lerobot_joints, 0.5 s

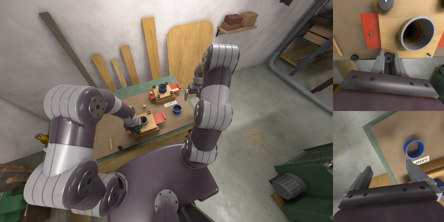R joints 30 24 19 98 0 38 -17, 404 -389 998, 1 0 -100, 23 97 0, 94. L joints -28 13 38 108 0 21 -166, 335 45 942, 0 0 -100, -22 -97 0, 25. Torso joints 753. Base. Camera 6 -27 1615, 50 -20 -84, -37 -93 0
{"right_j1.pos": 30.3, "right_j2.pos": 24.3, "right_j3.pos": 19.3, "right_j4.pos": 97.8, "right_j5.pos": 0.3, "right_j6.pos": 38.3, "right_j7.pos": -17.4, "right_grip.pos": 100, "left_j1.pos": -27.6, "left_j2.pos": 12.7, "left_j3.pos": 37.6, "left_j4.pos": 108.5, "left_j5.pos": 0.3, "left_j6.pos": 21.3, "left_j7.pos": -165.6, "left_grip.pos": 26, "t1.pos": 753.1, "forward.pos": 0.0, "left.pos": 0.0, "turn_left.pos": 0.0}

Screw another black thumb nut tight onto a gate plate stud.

{"right_j1.pos": 30.4, "right_j2.pos": 24.2, "right_j3.pos": 19.3, "right_j4.pos": 97.9, "right_j5.pos": 0.4, "right_j6.pos": 38.2, "right_j7.pos": -17.4, "right_grip.pos": 100, "left_j1.pos": -27.8, "left_j2.pos": 12.8, "left_j3.pos": 37.5, "left_j4.pos": 108.6, "left_j5.pos": -0.2, "left_j6.pos": 21.2, "left_j7.pos": -117.4, "left_grip.pos": 38, "t1.pos": 753.1, "forward.pos": -0.2, "left.pos": 0.0, "turn_left.pos": 0.0}
